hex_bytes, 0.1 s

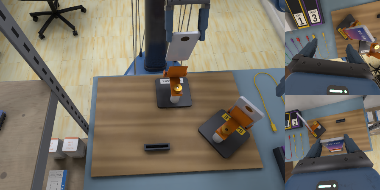R 103 362 373, 3 81 -59, -100 0 -5, 71. L 387 423 234, -2 99 -11, -95 2 31, 94. Base. Camera 1509, -1 87 49, 100 1 0

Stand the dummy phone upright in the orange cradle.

7807F08A37FD7F4802546800800800800800800000800800800
